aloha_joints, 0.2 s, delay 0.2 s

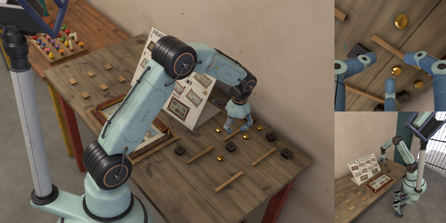R joints 37 30 92 10 47 -17, 424 -325 73, 6 -2 -100, 89 -44 6, 48, tips 0 -32 147, 28 16 147, -27 16 146. Torso joints 220. Base. Camera -587 -374 1075, 69 23 -69, 33 -94 1
[0.647, 0.517, 1.612, 0.173, 0.821, -0.290, 0.34, 0.000, -0.032, 0.147, 0.028, 0.016, 0.147, -0.027, 0.016, 0.146, 0.220, 0.000, 0.000, 0.000]

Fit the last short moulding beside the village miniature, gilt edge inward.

[0.615, 0.746, 1.190, 0.140, 0.934, -0.126, 0.34, 0.000, -0.032, 0.147, 0.028, 0.016, 0.147, -0.028, 0.016, 0.147, 0.220, 0.000, 0.000, 0.000]
